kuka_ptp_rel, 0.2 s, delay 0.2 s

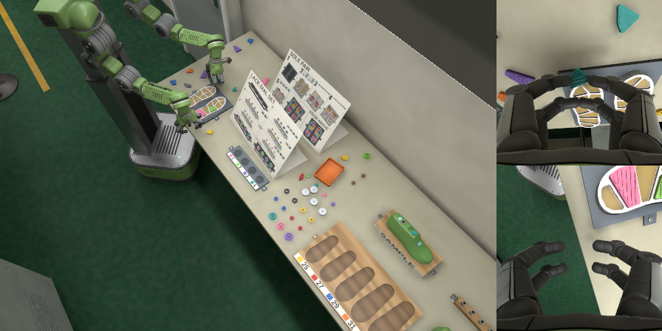R joints 21 -31 84 48 55 -135 0, 414 -305 65, -7 11 -99, 86 50 -1, 36, tips 18 -27 131, 18 26 131, -18 26 130, -18 -26 131. L joints -21 -3 60 43 141 133 -80, 470 1 52, -15 -12 -98, 58 -81 1, 20, tips 18 19 131, 18 -17 131, -18 -6 130, -18 6 130. Torso joints 776. Base. Camera 996 -1274 1593, -15 46 -88, 98 17 -8

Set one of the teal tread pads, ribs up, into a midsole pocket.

R: PTP_REL {A1 -1.94, A2 0.92, A3 1.24, A4 -3.03, A5 -4.67, A6 4.31, A7 17.63}
R: GRIP(35.9)
L: PTP_REL {A1 -1.95, A2 -1.22, A3 -0.45, A4 0.96, A5 0.34, A6 -1.15, A7 -0.10}
L: GRIP(5.5)
